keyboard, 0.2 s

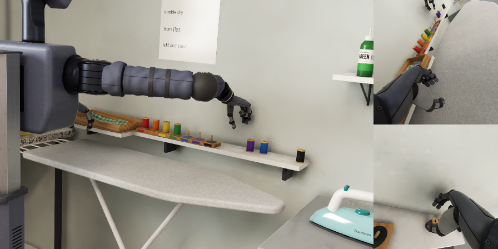R 236 323 1765, 23 96 16, 78 -28 56, 44, tips 15 17 125, 24 76 125, 7 76 126, -10 40 66, -21 39 60. L -439 421 1912, 9 100 2, -99 9 -13, 45, tips 15 -17 124, 21 -77 125, 4 -76 126, -13 -78 122, -28 -79 109. Base. Camera 1403, 1 19 98, 100 -7 0

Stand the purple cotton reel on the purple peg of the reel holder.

R> d19 f4 s9 x1
